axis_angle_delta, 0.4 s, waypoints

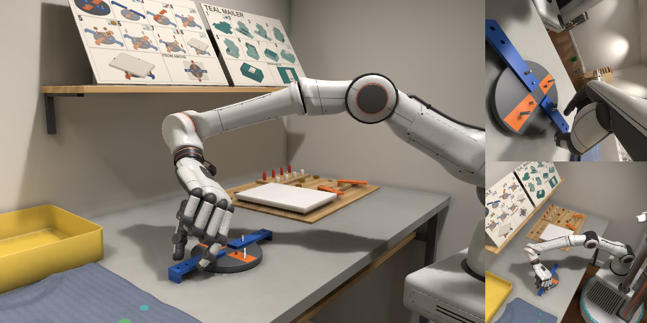R 400 575 38, -14 48 -87, -97 -24 2, 26, tips 21 33 176, 21 100 178, 9 61 101, -14 57 89, -31 56 80. Base. Camera -263 913 358, 81 -56 -18, -57 -82 0

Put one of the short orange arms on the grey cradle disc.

position: 0.0 0.0 1.6; rotation: -0.54 -0.59 0.60 0.9; thumb: 0.0 -0.1 0.0; index: 0.0 -0.1 0.0; middle: 0.0 0.1 0.3; ring: 0.0 0.1 0.5; little: 0.1 0.0 0.4
base: 0.0 0.0 0.0
